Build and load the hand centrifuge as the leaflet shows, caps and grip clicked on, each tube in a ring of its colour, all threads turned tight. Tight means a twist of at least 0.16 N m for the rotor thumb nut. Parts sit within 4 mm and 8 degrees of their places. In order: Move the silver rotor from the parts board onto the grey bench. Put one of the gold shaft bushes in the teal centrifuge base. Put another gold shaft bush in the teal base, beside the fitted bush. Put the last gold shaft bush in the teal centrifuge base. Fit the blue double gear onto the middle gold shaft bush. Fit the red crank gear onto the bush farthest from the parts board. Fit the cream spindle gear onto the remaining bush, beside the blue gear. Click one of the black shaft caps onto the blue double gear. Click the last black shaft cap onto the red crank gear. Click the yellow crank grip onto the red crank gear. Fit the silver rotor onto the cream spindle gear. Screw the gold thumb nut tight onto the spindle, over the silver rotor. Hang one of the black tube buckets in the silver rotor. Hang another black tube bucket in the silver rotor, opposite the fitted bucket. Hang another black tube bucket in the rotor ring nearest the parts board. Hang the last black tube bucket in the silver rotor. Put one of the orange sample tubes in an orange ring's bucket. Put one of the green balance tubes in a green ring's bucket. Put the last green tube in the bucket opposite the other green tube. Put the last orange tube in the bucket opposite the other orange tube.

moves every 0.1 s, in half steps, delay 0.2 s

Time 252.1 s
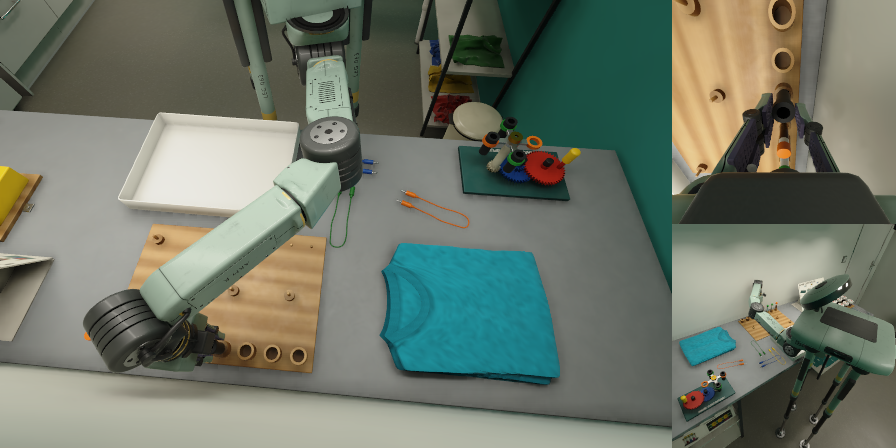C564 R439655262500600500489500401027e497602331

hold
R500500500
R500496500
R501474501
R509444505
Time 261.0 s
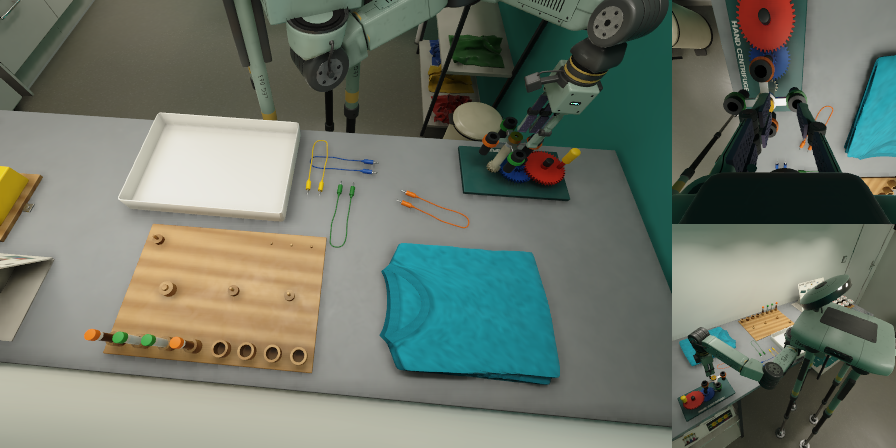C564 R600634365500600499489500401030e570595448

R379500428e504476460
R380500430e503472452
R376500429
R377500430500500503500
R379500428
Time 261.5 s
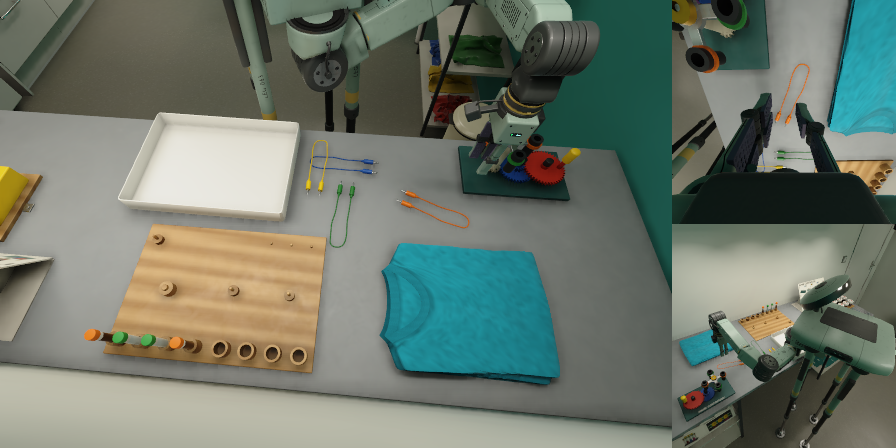C564 R571634348501600500489500401030e571589437

R380500430e512502409
R380502430e508504399
R380502430e504514388
R379500431e494508384
R377500430
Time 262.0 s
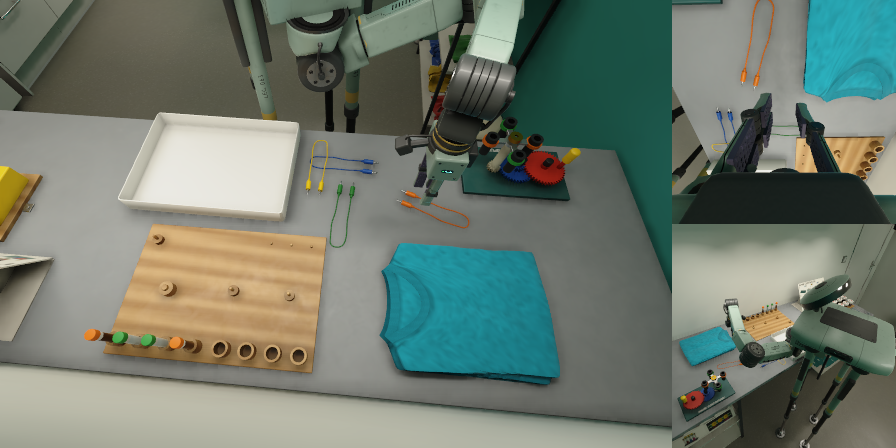C564 R538634330500600500489500401030e572587412

R382500431e470500381
R382500431e463510377
R380500430e449500381
R379500428
R382500431e428496395
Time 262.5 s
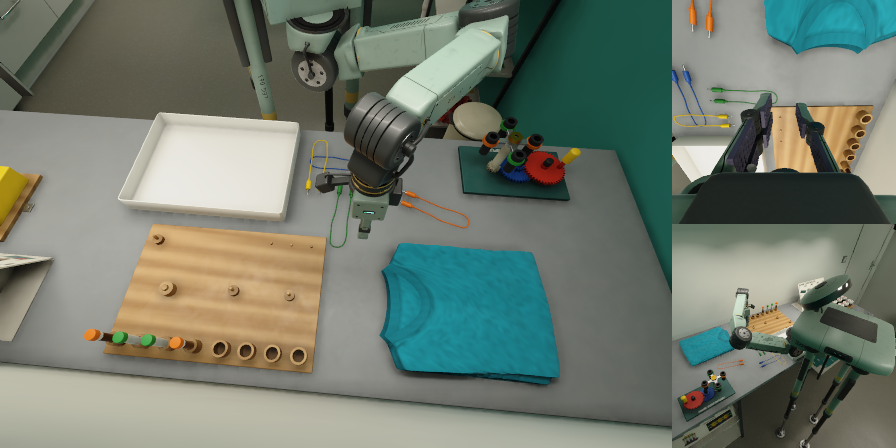C564 R506634311500600501489501401030e563587379

R383500430e424518391
R383500430e414518398
R379502428e400508407
R380500430
R382500428
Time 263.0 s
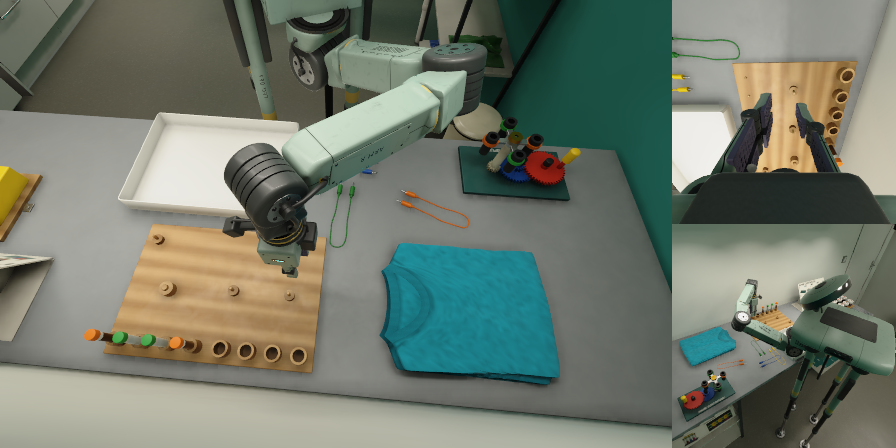C564 R473635293500600501489501401030e540589352

R383500430
R382500428497502500500
R383500430
R383502430
R399512439497500500500
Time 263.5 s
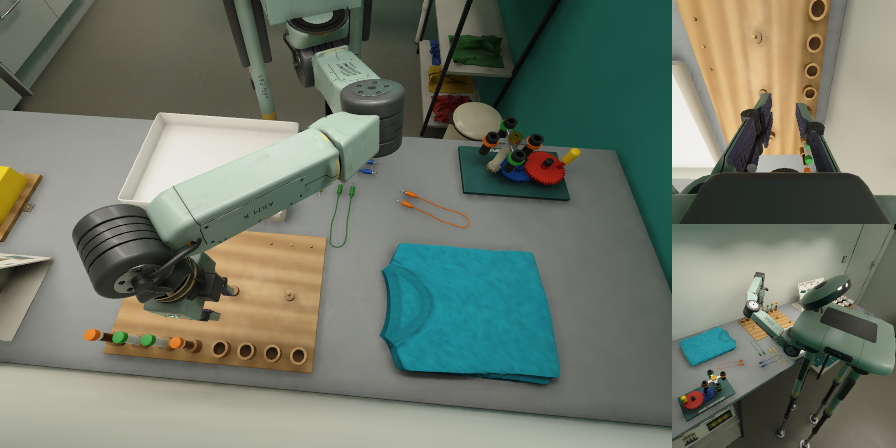C564 R441634274500600501488501401030e505591335

R421522450
R457536470
R485544484e488514495
R501532493
hold
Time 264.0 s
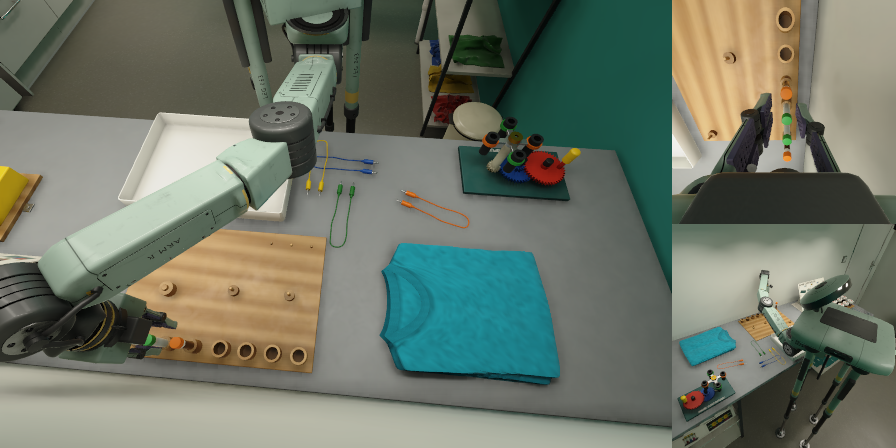C564 R423642264500600501488501401030e479598332

hold
R501498499
hold
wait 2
R501516499
R503534497
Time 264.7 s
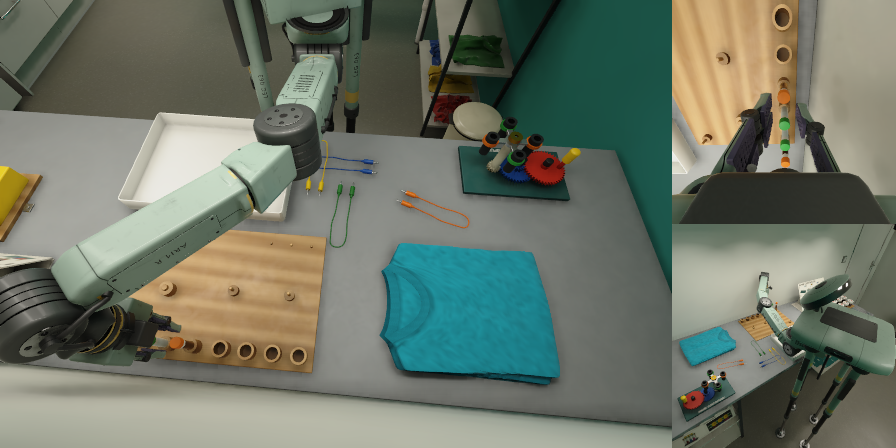C564 R423643264500600500488500401030e481598332

R503548497
R501548499
R500540500
R500524500
R500512500
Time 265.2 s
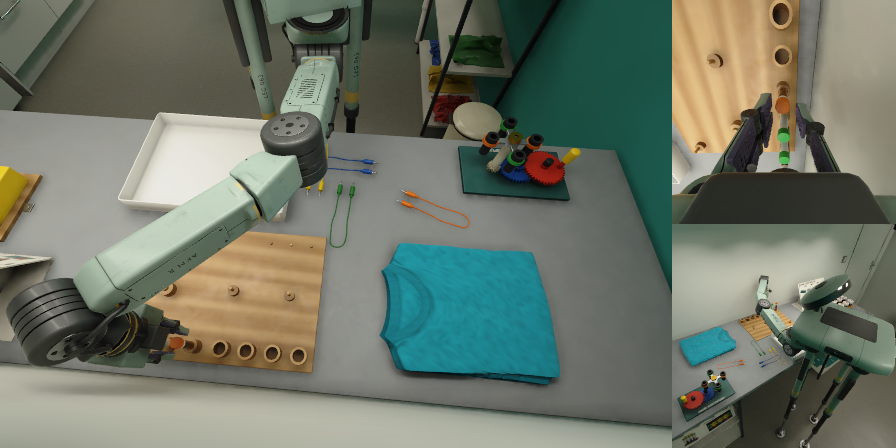C564 R424653263500600500488500401030e484602330

R500504500
hold
R500500500500500500485
hold
hold
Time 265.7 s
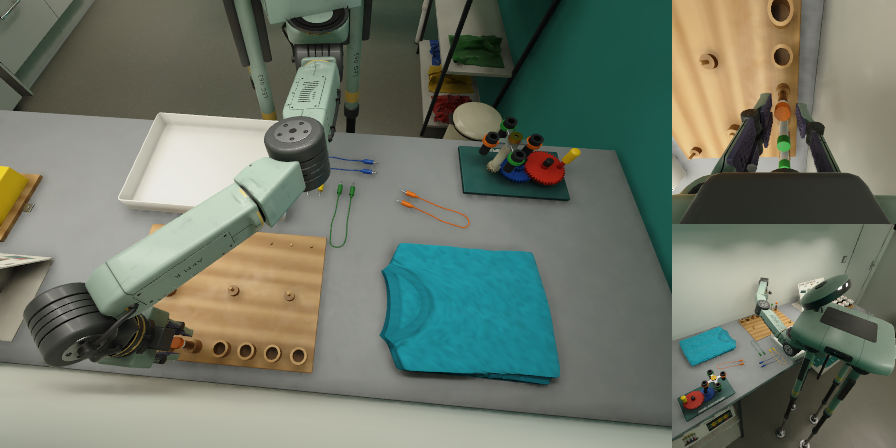C564 R424655263500600500488500401030e484603330

hold
hold
hold
R500496500
R500478500
R500460500
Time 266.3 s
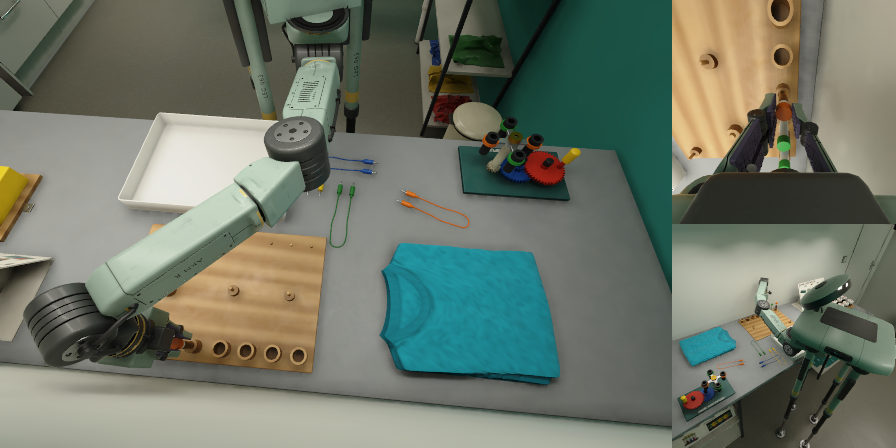C564 R424655263500600500488500401019e484603330

R500454500
R499458501
R499474501
R500490500
hold
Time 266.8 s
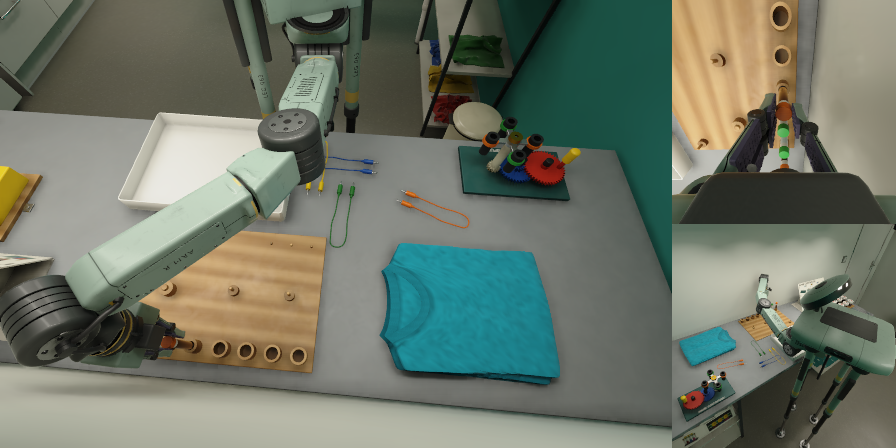C564 R424646263500600500488500401019e482599332

hold
R503474503
R507442504
R523412513
R544398526501500499500
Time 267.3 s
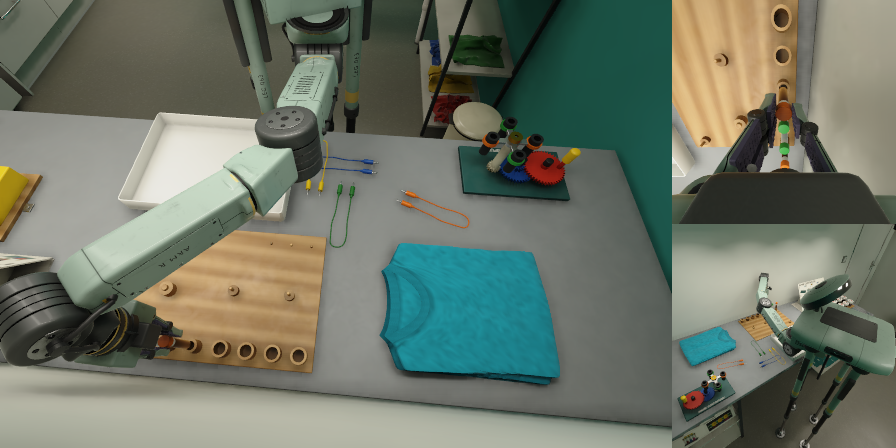C564 R424642264500600500488500401019e481596332

R567404539
R586416551
R601438559
R608452562
R614466565
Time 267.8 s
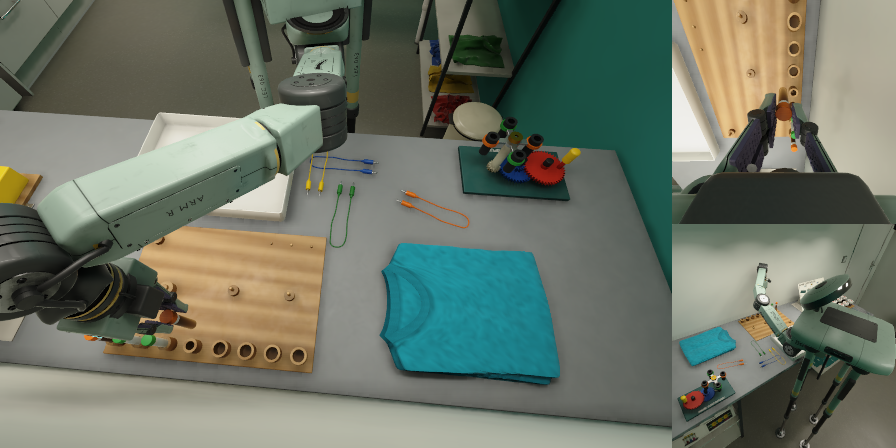C564 R440618273500600499488499401019e501582338

R615474566
R617484568e614480568
R614490568
R617494568
R620496567
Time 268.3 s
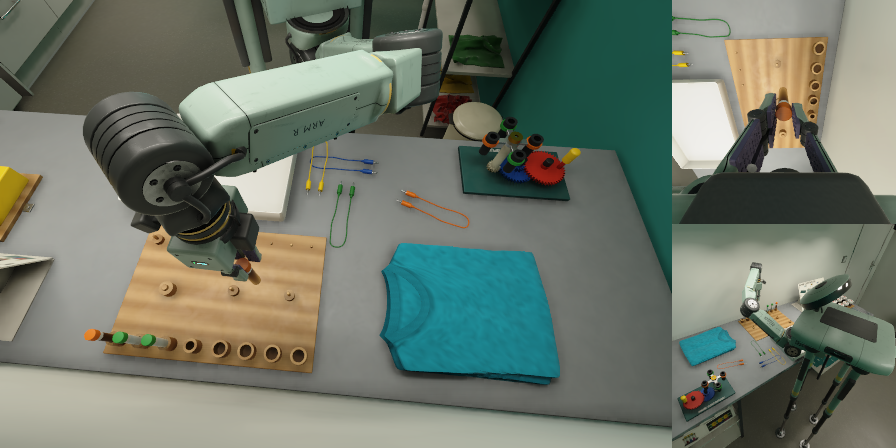C564 R470610290500600499488499401019e533576355

R617500568
R618502569
R617502568
R617502568
R620500567
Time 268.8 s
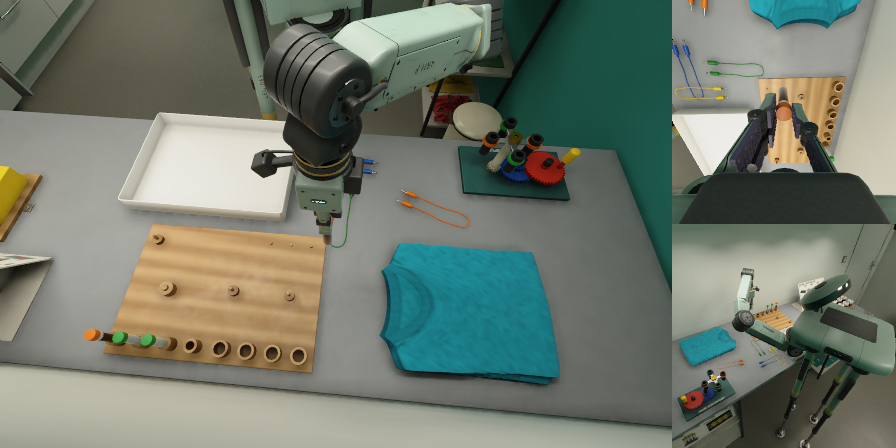C564 R501609308500600500488500401019e557579377

R617500568
R617502568
R620502567e532512605
R620500567e520500609
R618500569e508494607
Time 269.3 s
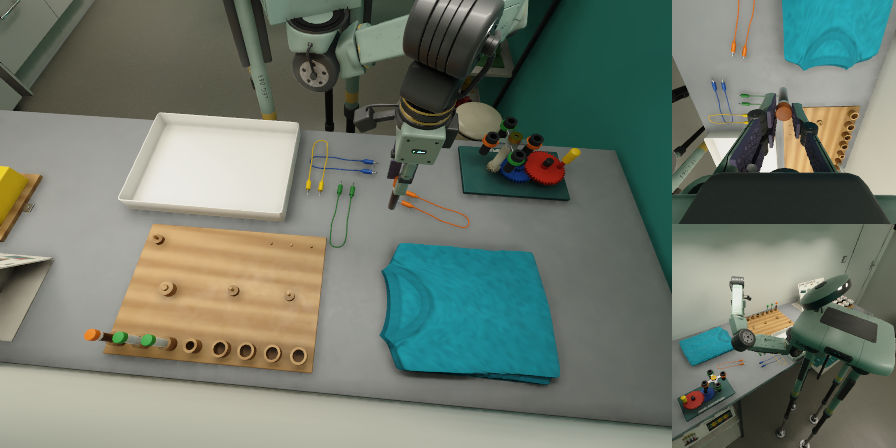C564 R532610326500600500488500401019e570586403

R618502569e502496599
R618500566e499502588
R615500566e497506575
R615500566e492502568
R617500568e493504558
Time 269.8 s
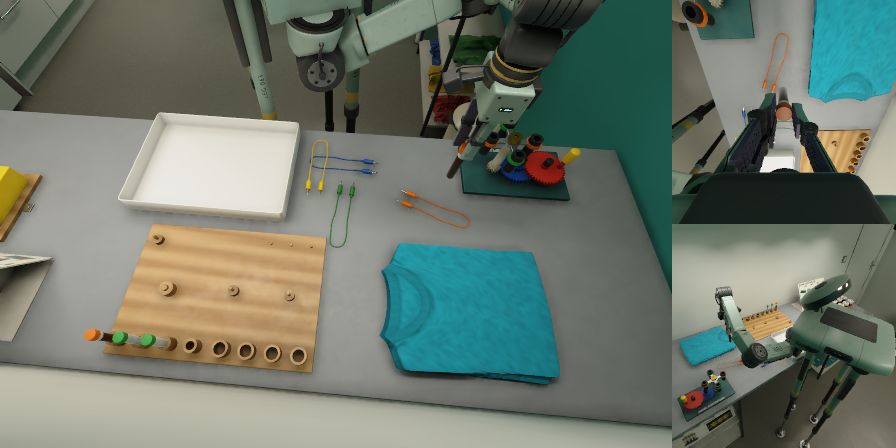C564 R564610344500600500488500401019e571586428

R617500568e490502553
R615502566e492504539
R614500565e493500529
R618500566e494500519
R612502564e499504507
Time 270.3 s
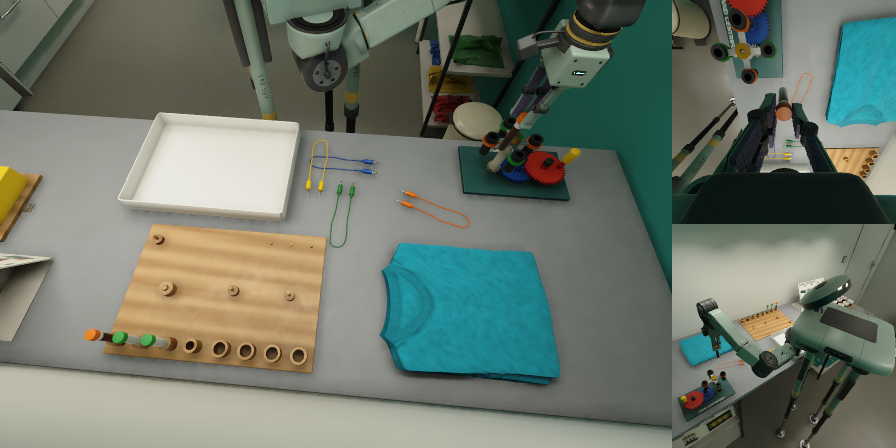C564 R595610362500600500488500401019e569587440

R596514555e504512504
R574526540e505516507
R541540521e501508511
R516546506e494500516
R503530500e495498512
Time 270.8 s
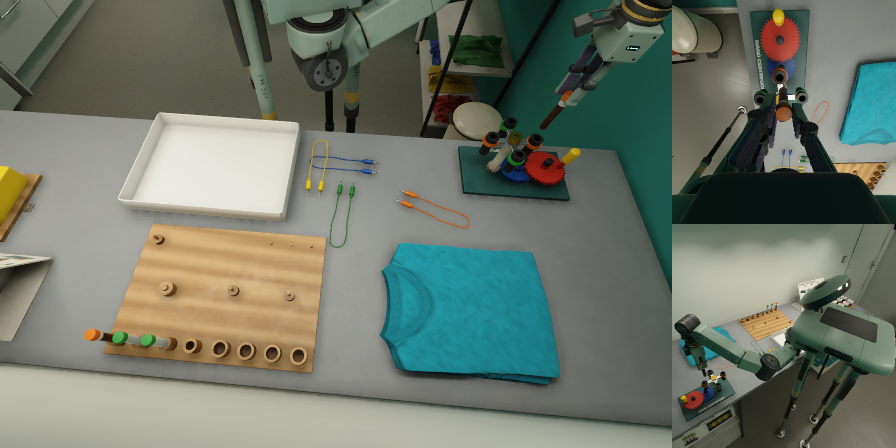C564 R619613377500600500488500401019e570589442

hold
hold
hold
hold
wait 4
R500504500499500501500
